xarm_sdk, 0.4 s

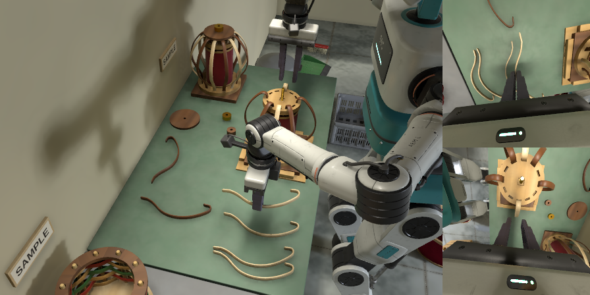R 362 -103 222, 0 0 -100, 98 -18 0, 28. L 419 280 82, 0 -6 -100, -16 -99 6, 5. Base. Camera 412 1019 958, 10 -73 -68, -99 -13 -1
right.set_servo_cartesian([362.3, -102.6, 221.9, -179.8, 0.0, 79.8])
right.set_gripper_position(187)
left.set_servo_cartesian([418.6, 280.4, 82.4, 176.8, -0.2, -9.0])
left.set_gripper_position(31)
base.move(0.0, 0.0, 0.0)

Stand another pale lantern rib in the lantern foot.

right.set_servo_cartesian([363.5, -86.2, 303.1, -172.3, -8.3, 59.7])
right.set_gripper_position(272)
left.set_servo_cartesian([413.2, 262.6, 181.0, 166.7, 5.3, 14.2])
left.set_gripper_position(0)
base.move(-0.1, 0.0, 0.0)
